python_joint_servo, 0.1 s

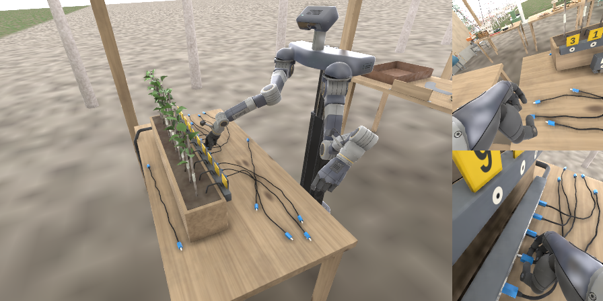R joints -40 77 111 53 -114 -45 99, 641 -149 43, 36 28 -89, -2 -95 -30, 3, tips 17 33 106, 19 59 107, 7 45 63, -10 43 56, -22 42 51. L joints 56 44 6 84 32 -104 -21, 424 542 219, 10 -28 -95, -94 -34 0, 16, tips 17 -25 107, 17 -68 107, 7 -44 74, -10 -40 66, -21 -39 59. Torso joints 686. Base. Camera 990 1062 854, -30 -78 -55, -92 39 -5
right.servo_j([-0.695, 1.341, 1.944, 0.922, -1.993, -0.790, 1.726])
right.gripper.move(0.003)
right.move_thumb(0.017, 0.033, 0.106)
right.move_index(0.019, 0.059, 0.107)
right.move_middle(0.007, 0.045, 0.063)
right.move_ring(-0.010, 0.043, 0.056)
right.move_little(-0.022, 0.042, 0.051)
left.servo_j([0.984, 0.762, 0.101, 1.466, 0.567, -1.817, -0.364])
left.gripper.move(0.016)
left.move_thumb(0.017, -0.025, 0.107)
left.move_index(0.017, -0.068, 0.107)
left.move_middle(0.007, -0.044, 0.074)
left.move_ring(-0.010, -0.040, 0.066)
left.move_little(-0.021, -0.039, 0.059)
torso.move(0.686)
base.move(0.000, 0.000, 0.000)

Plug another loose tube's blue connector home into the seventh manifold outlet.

right.servo_j([-0.674, 1.332, 1.929, 0.883, -1.998, -0.803, 1.743])
right.gripper.move(0.000)
right.move_thumb(0.018, 0.037, 0.104)
right.move_index(0.019, 0.053, 0.105)
right.move_middle(0.007, 0.045, 0.062)
right.move_little(-0.021, 0.041, 0.051)
left.servo_j([0.983, 0.763, 0.101, 1.464, 0.566, -1.815, -0.364])
left.move_thumb(0.017, -0.026, 0.107)
left.move_ring(-0.010, -0.041, 0.065)
